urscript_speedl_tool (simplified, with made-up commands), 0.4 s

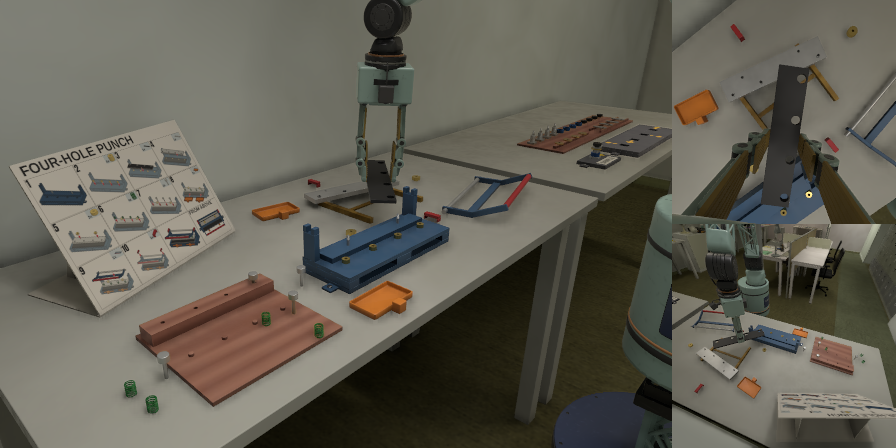R 100 367 1199, -3 100 3, 100 3 1, 55. Base. Camera 486, 0 39 92, 100 0 0

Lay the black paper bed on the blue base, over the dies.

speedl(in_tool([-0.070, -0.021, -0.008, 0.02, 0.02, -0.68]), a=5)
rq_move(184)
set_base([0.000, 0.000, 0.000])
